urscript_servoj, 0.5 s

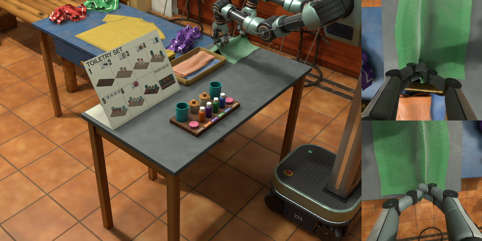R joints 49 -9 47 6 -89 6, 671 -98 66, 10 22 -97, 99 0 10, 0, tips 0 -4 142, 12 0 142, -12 11 145. L joints 50 -9 46 6 -89 6, 673 97 65, 10 -22 -97, -100 0 -10, 0, tips 0 5 143, 12 0 142, -12 -9 146. Torso joints 684. Base. Camera -570 1774 1117, 54 -59 -60, -74 -68 1
servoj([0.8545, -0.1604, 0.8278, 0.1002, -1.5575, 0.1038]) # right
rq_move(255) # right
set_thumb([0.000, -0.004, 0.142]) # right
set_index([0.012, 0.000, 0.142]) # right
set_middle([-0.012, 0.011, 0.145]) # right
servoj([0.8719, -0.1597, 0.7955, 0.1027, -1.5470, 0.1097]) # left
rq_move(255) # left
set_thumb([0.000, 0.005, 0.143]) # left
set_index([0.012, 0.000, 0.142]) # left
set_middle([-0.012, -0.009, 0.146]) # left
set_torso([0.684])
set_base([0.000, 0.000, 0.0000])

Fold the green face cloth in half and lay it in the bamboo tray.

servoj([0.8529, -0.1600, 0.8332, 0.1002, -1.5617, 0.1042]) # right
set_thumb([0.000, 0.010, 0.134]) # right
set_index([0.012, -0.006, 0.139]) # right
set_middle([-0.012, -0.003, 0.140]) # right
servoj([0.8728, -0.1597, 0.7964, 0.1026, -1.5499, 0.1103]) # left
set_thumb([0.000, -0.009, 0.135]) # left
set_index([0.012, 0.005, 0.140]) # left
set_middle([-0.012, 0.006, 0.139]) # left
set_torso([0.736])
set_base([0.000, 0.000, -0.0003])
